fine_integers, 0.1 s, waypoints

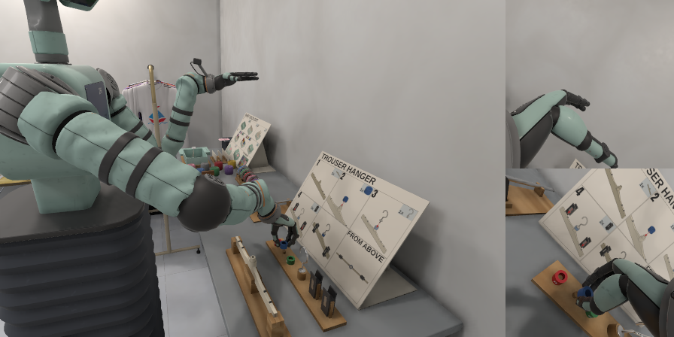R 527 -113 49, 0 0 -100, 100 5 0, 16, tips 13 25 104, 17 53 105, 3 54 105. L 490 178 508, 64 -77 5, -76 -64 -10, 81, tips 13 10 103, 18 -89 104, 3 -89 105. Base. Camera 233 -756 539, 27 90 -34, 96 -28 2
52718,-11341,4923,21610,22788,31,1586,1303,2506,10421,1749,5274,10526,296,5430,10536,49041,17817,50802,16317,-8717,18014,8060,1268,1027,10333,1784,-8898,10428,340,-8946,10526,0,0,0

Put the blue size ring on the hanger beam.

47580,-15393,10544,21530,22742,34,30,1403,3707,10016,1759,4367,10226,396,5030,10336,49000,17696,50830,16308,-8731,18058,8060,1267,1025,10334,1785,-8896,10429,340,-8945,10527,49,44,2
